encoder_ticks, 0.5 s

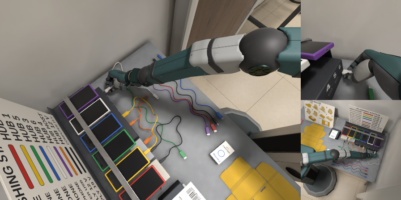R joints -34 94 43 -12 56, 700 470 42, 11 67 -73, 99 -13 3, 3, tips 15 34 125, 16 60 126, 7 45 62. Torso joints 814. Base. Camera 338 489 719, 26 -17 -95, -67 -74 -5
1665,3121,2534,1907,2683,3,15,34,125,16,60,126,7,45,62,814,0,0,2048

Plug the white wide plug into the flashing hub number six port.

1664,3124,2530,1908,2683,0,17,51,119,18,42,120,7,45,62,814,0,0,2048
